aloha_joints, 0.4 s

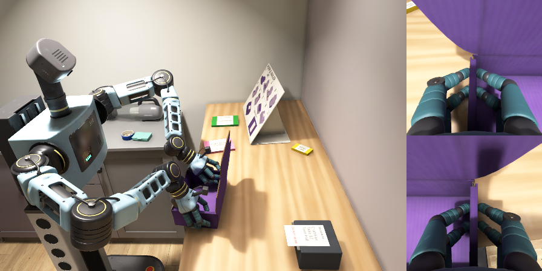R joints 86 39 -103 112 -127 75 -3, 506 -127 879, 46 -6 -89, -10 -99 2, 10, tips 19 -13 130, 19 13 131, -19 13 131, -19 -14 130. L joints 100 32 -127 114 -154 58 18, 548 94 886, 75 -10 -66, -12 -99 1, 3, tips 19 7 128, 19 -12 129, -19 -12 129, -19 7 127. Torso joints 682. Base. Camera 643 -847 1643, -13 85 -51, 99 9 -9
[1.743, 0.558, -2.221, 1.985, -2.692, 1.004, 0.316, 0.03, 0.019, 0.007, 0.128, 0.019, -0.012, 0.129, -0.019, -0.012, 0.129, -0.019, 0.007, 0.127, 1.498, 0.688, -1.796, 1.954, -2.219, 1.302, -0.059, 0.09, 0.019, -0.013, 0.130, 0.019, 0.013, 0.131, -0.019, 0.013, 0.131, -0.019, -0.014, 0.130, 0.682, 0.000, 0.000, 0.000]

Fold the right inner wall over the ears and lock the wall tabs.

[1.696, 0.554, -2.233, 1.972, -2.802, 1.020, 0.374, 0.00, 0.019, -0.010, 0.118, 0.019, 0.020, 0.109, -0.019, 0.019, 0.109, -0.019, -0.018, 0.110, 1.473, 0.666, -1.886, 2.020, -2.625, 1.348, 0.156, 0.07, 0.019, -0.010, 0.130, 0.019, 0.014, 0.131, -0.019, 0.013, 0.130, -0.019, -0.012, 0.129, 0.681, 0.000, 0.000, 0.000]
